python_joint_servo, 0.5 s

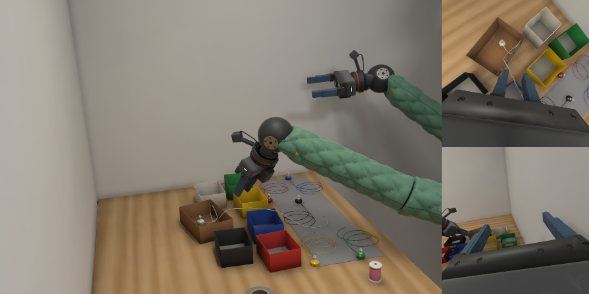R joints 4 -3 4 121 38 -48 137, 769 -168 324, 91 41 -7, 42 -90 15, 110. L joints 18 -7 7 98 3 -83 158, 851 212 120, 53 -14 -83, -27 -96 -1, 29. Torso joints 858. Camera 299 1381 678, 44 -84 -32, -89 -44 -6
right.servo_j([0.065, -0.061, 0.061, 2.113, 0.669, -0.831, 2.389])
right.gripper.move(0.110)
left.servo_j([0.307, -0.129, 0.124, 1.707, 0.051, -1.447, 2.752])
left.gripper.move(0.029)
torso.move(0.858)

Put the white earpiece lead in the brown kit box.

right.servo_j([0.065, -0.061, 0.062, 2.110, 0.669, -0.830, 2.389])
left.servo_j([0.051, -0.118, 0.021, 1.954, 0.014, -1.363, 2.914])
